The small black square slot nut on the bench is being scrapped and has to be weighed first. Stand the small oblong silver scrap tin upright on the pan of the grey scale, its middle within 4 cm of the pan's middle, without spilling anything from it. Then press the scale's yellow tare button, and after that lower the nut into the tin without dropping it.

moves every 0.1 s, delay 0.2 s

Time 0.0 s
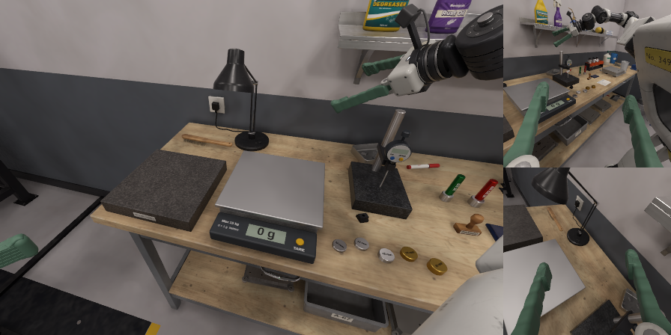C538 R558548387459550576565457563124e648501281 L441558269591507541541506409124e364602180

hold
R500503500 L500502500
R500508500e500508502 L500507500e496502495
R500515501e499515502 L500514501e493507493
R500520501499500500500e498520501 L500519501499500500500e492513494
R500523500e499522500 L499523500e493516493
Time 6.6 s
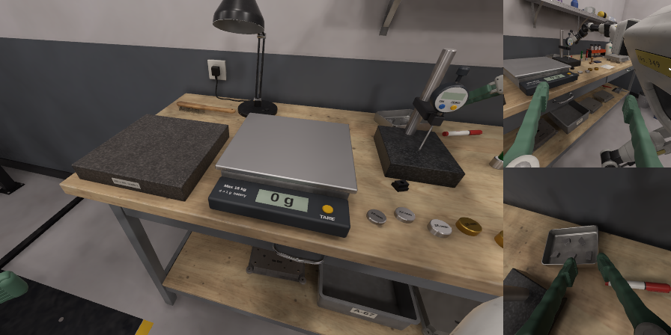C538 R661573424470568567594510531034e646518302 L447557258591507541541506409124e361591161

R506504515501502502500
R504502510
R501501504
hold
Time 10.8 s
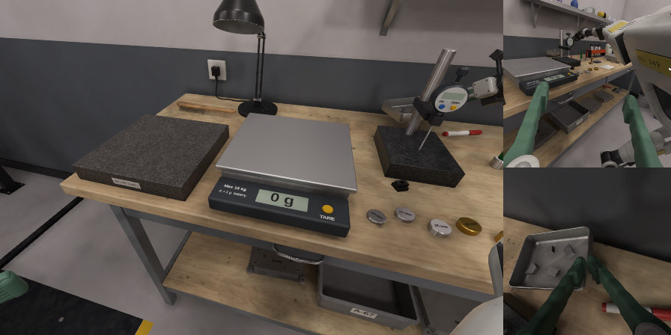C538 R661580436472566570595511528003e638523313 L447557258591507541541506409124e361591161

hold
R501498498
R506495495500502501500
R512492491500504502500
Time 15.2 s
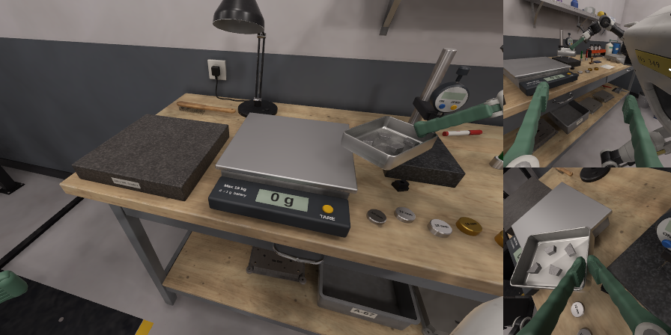C538 R586561360440565546572521566003e663535260 L447557258591507541541506409124e361591161

R451505531500499501500
R452505531500499501500
R454506529
R456507526501499500500
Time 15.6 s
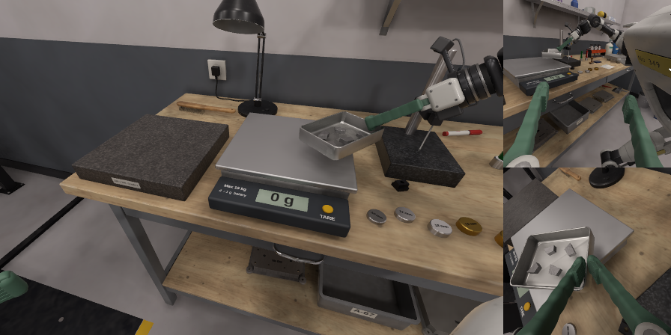C538 R565564372439565545571520567003e658534283 L447557258591507541541506409124e361591161

R463510522
R472513517500499501500
R483515510
R492515504
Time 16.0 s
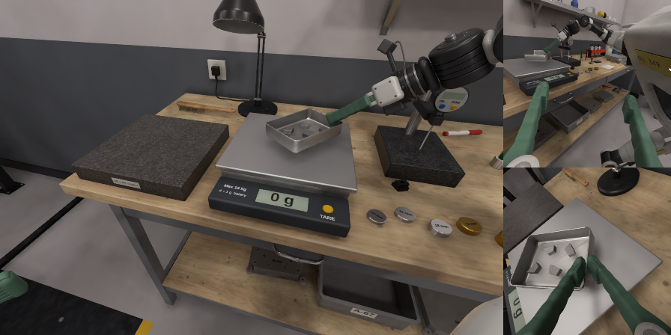C538 R547567383438566544570520569003e648536302 L447557257591507541541506409124e361591161

R498513501
R500509500500500500522
hold
R500503500
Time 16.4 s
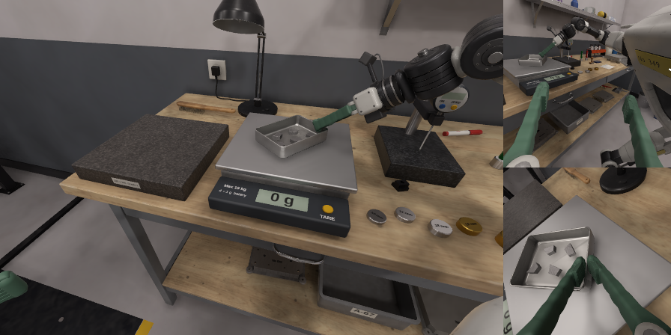C538 R541574386438565543569520569003e646537306 L447557257591507541541506409124e361591161

hold
hold
hold
hold
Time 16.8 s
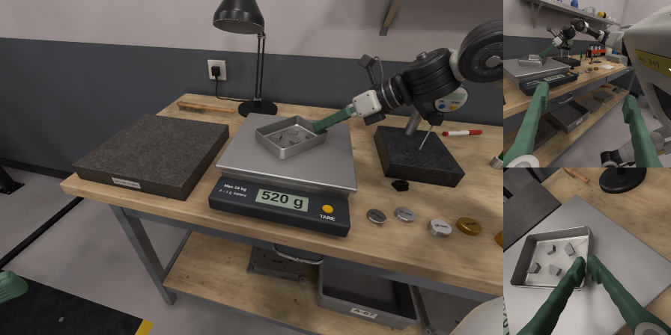C538 R542575386438565543569520569008e646537306 L447557258591507541541506409124e361591161

hold
hold
hold
R502494498
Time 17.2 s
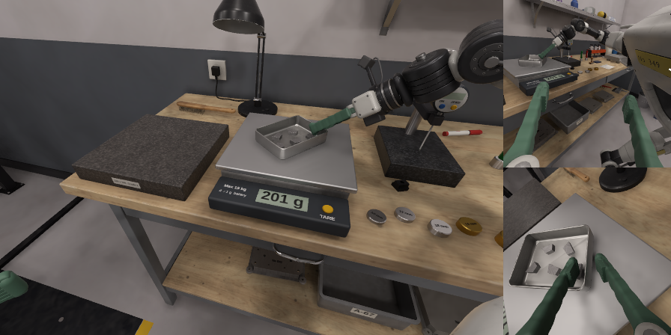C538 R542575386438565543569520569028e646537306 L447557258591507541541506409124e361591161

R505487496
R507479492501498500500
R507476487501496499500
R504478479502493498500
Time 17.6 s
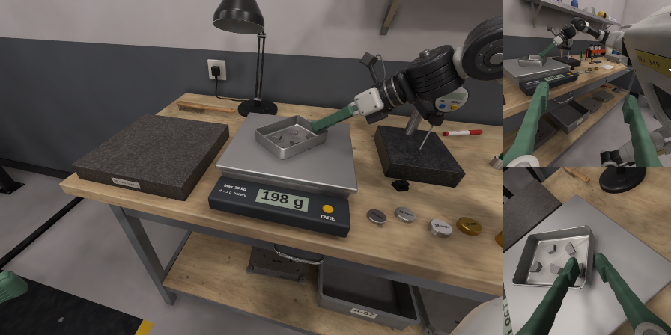C538 R542572385438565543569520569028e646537305 L447557258591507541541506409124e361591161

R500482470502490497472
R496488462503486496500
R494495457503483495500
R491501453503482495500
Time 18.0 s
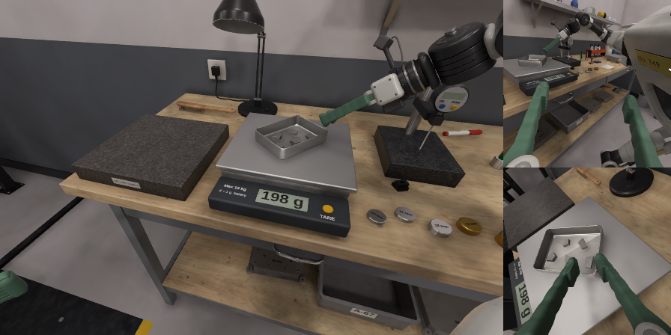C538 R544563376435566539563517576028e648535302 L447557258591507541541506409124e361591161

R490506452503482496500e505501492
R489509451502481497500
R488511450502481497500
R488515452502481497500
